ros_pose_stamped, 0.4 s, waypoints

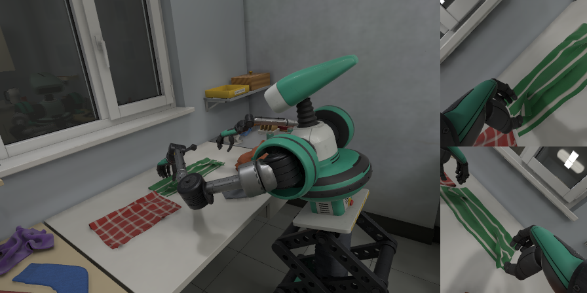R 648 -230 898, 25 8 -96, 92 30 26, 35, tips 15 22 124, 21 72 125, 4 72 126, -12 73 122, -28 75 109. L 721 120 860, 13 -1 -99, -97 21 -13, 36, tips 15 -22 124, 21 -72 125, 4 -72 126, -13 -73 122, -28 -75 109. Base. Camera -257 883 1442, 60 -72 -35, -78 -61 -9
right_pose: {position: {x: 0.6477, y: -0.2297, z: 0.8984}, orientation: {x: 0.581, y: 0.803, z: 0.107, w: 0.080}}
right_gripper: {position: 0.0354}
right_thumb: {thumb_x: 0.0153, thumb_y: 0.0217, thumb_z: 0.1244}
right_index: {index_x: 0.0213, index_y: 0.0721, index_z: 0.1251}
right_middle: {middle_x: 0.0038, middle_y: 0.0721, middle_z: 0.1255}
right_ring: {ring_x: -0.0121, ring_y: 0.0731, ring_z: 0.1220}
right_little: {little_x: -0.0276, little_y: 0.0746, little_z: 0.1094}
left_pose: {position: {x: 0.7212, y: 0.1198, z: 0.8601}, orientation: {x: -0.627, y: 0.776, z: -0.048, w: 0.047}}
left_gripper: {position: 0.0356}
left_thumb: {thumb_x: 0.0147, thumb_y: -0.0217, thumb_z: 0.1242}
left_index: {index_x: 0.0212, index_y: -0.0720, index_z: 0.1253}
left_middle: {middle_x: 0.0041, middle_y: -0.0725, middle_z: 0.1257}
left_ring: {ring_x: -0.0129, ring_y: -0.0726, ring_z: 0.1217}
left_little: {little_x: -0.0275, little_y: -0.0745, little_z: 0.1090}
base: {forward: 0.0000, left: 0.0000, turn_left: 0.000}

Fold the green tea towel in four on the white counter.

right_pose: {position: {x: 0.6482, y: -0.2297, z: 0.9004}, orientation: {x: 0.576, y: 0.806, z: 0.106, w: 0.078}}
right_gripper: {position: 0.0347}
right_thumb: {thumb_x: 0.0154, thumb_y: 0.0215, thumb_z: 0.1244}
right_index: {index_x: 0.0213, index_y: 0.0722, index_z: 0.1251}
right_middle: {middle_x: 0.0038, middle_y: 0.0705, middle_z: 0.1254}
right_ring: {ring_x: -0.0120, ring_y: 0.0723, ring_z: 0.1219}
right_little: {little_x: -0.0272, little_y: 0.0739, little_z: 0.1094}
left_pose: {position: {x: 0.7216, y: 0.1195, z: 0.8623}, orientation: {x: -0.627, y: 0.776, z: -0.048, w: 0.048}}
left_gripper: {position: 0.0352}
left_thumb: {thumb_x: 0.0148, thumb_y: -0.0223, thumb_z: 0.1243}
left_index: {index_x: 0.0211, index_y: -0.0714, index_z: 0.1252}
left_middle: {middle_x: 0.0042, middle_y: -0.0716, middle_z: 0.1256}
left_ring: {ring_x: -0.0128, ring_y: -0.0720, ring_z: 0.1216}
left_little: {little_x: -0.0275, little_y: -0.0746, little_z: 0.1090}
base: {forward: 0.0001, left: -0.0001, turn_left: 0.000}
